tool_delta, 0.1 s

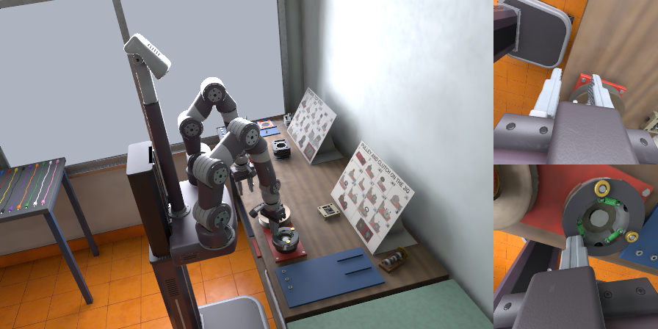R -13 1101 1249, 0 100 -1, 69 -1 -73, 0. L -125 1059 1484, 1 100 0, 93 -1 37, 39. Base. Camera 1188, -6 53 85, 99 11 0

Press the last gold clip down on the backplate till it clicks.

R498499475500500500540 L500502500500500500500 B500500500
